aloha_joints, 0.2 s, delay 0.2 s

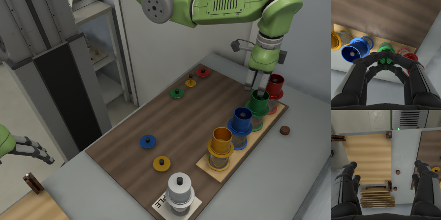R joints 22 -41 66 91 115 154 2, 344 -304 214, 0 0 -100, 0 100 0, 126, tips 18 -74 147, 18 74 147, -18 74 147, -18 -74 147. L joints 13 16 28 62 129 136 42, 562 310 178, 0 0 -100, -28 96 0, 0, tips 18 9 145, 18 -6 144, -18 -12 146, -18 13 146. Torso joints 847. Base. Camera 786 -260 702, -50 46 -73, 72 70 -5
[0.230, 0.287, 0.485, 1.090, 2.252, 2.371, 0.735, 0.00, 0.018, 0.009, 0.145, 0.018, -0.006, 0.144, -0.018, -0.012, 0.146, -0.018, 0.013, 0.146, 0.388, -0.722, 1.149, 1.583, 2.000, 2.692, 0.041, 1.00, 0.018, -0.074, 0.147, 0.018, 0.074, 0.147, -0.018, 0.074, 0.147, -0.018, -0.074, 0.147, 0.847, 0.000, 0.000, 0.000]

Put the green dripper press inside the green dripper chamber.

[0.229, 0.289, 0.450, 1.097, 2.289, 2.317, 0.773, 0.04, 0.018, 0.014, 0.146, 0.018, -0.012, 0.145, -0.018, -0.012, 0.145, -0.018, 0.012, 0.145, 0.388, -0.723, 1.149, 1.583, 2.000, 2.692, 0.041, 1.00, 0.018, -0.074, 0.147, 0.018, 0.074, 0.147, -0.018, 0.074, 0.147, -0.018, -0.074, 0.147, 0.847, 0.000, 0.000, 0.000]
